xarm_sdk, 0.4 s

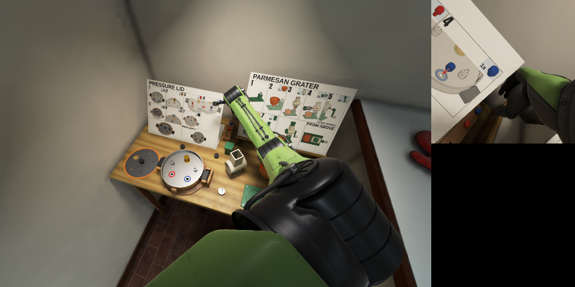R 580 -523 162, 0 -20 -98, 74 -66 14, 27, tips 15 26 124, 23 67 126, 6 68 125, -10 40 66. Base. Head -37 54. Camera 108 -44 772, 46 -35 -81, -61 -80 0
arm.set_servo_cartesian([579.9, -522.9, 162.3, 172.1, 8.3, 47.4])
arm.set_gripper_position(237)
arm.move_thumb(15.1, 25.9, 124.3)
arm.move_index(23.4, 67.5, 125.8)
arm.move_middle(5.8, 67.9, 125.4)
arm.move_ring(-9.8, 40.1, 66.3)
base.move(0.0, 0.0, 0.0)
head.move(-37.2, 54.4)

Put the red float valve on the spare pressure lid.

arm.set_servo_cartesian([573.3, -514.4, 119.5, 176.0, 8.2, 47.1])
arm.set_gripper_position(235)
arm.move_thumb(15.3, 26.1, 124.4)
arm.move_index(23.4, 67.6, 125.9)
arm.move_middle(5.8, 68.0, 125.5)
arm.move_ring(-9.8, 40.2, 66.7)
